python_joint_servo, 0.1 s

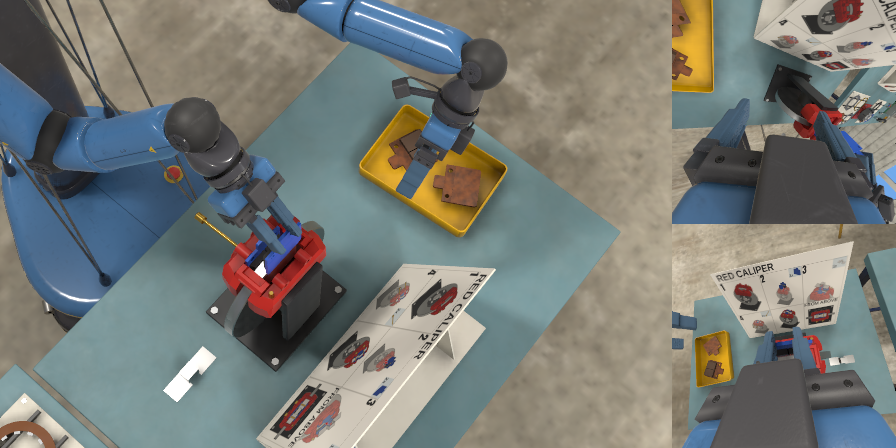R joints -24 21 114 -17 -92 17, 616 -44 384, 71 0 -71, 0 -100 0, 26. L joints 9 49 54 31 -107 12, 685 200 304, -2 -51 -86, 23 -84 49, 94. Torso joints 768. Base. Camera 950 -411 1716, -20 30 -93, 77 64 4
right.servo_j([-0.423, 0.363, 1.988, -0.291, -1.611, 0.297])
right.gripper.move(0.026)
left.servo_j([0.158, 0.859, 0.935, 0.548, -1.861, 0.213])
left.gripper.move(0.094)
torso.move(0.768)
base.move(0.000, 0.000, 0.000)

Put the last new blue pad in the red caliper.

right.servo_j([-0.424, 0.350, 1.986, -0.292, -1.595, 0.302])
right.gripper.move(0.000)
left.servo_j([0.159, 0.858, 0.937, 0.548, -1.862, 0.214])
